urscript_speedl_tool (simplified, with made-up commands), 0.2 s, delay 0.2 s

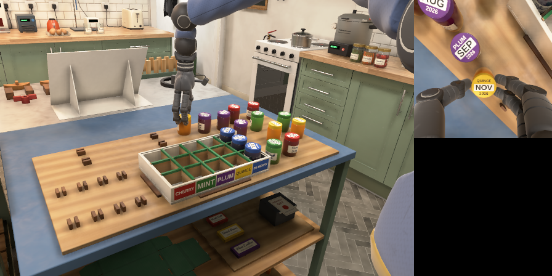R -65 444 1112, 0 100 0, -20 0 -98, 46, tips 0 -35 176, 15 34 178, -15 33 178. Base. Camera 525, 2 43 90, 100 -5 0

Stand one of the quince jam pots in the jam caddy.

speedl(in_tool([-0.002, -0.001, 0.000, 0.00, 0.00, 0.00]), a=5)
rq_move(203)
set_thumb([0.000, 0.052, -0.014])
set_index([0.000, -0.048, -0.012])
set_middle([0.000, -0.032, -0.011])
set_base([0.000, 0.000, 0.00])
